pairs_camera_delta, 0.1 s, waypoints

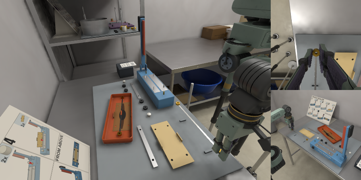R 268 182 411, 6 83 55, -95 21 -22, 16. Base. Camera 1281, -6 -83 -55

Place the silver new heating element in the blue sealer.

position x=-23 y=-84 z=+12 rotation rx=-0.1 ry=+0.4 rz=+0.2 grip=-16 | base forward=+0 left=+0 turn_left=+0.0
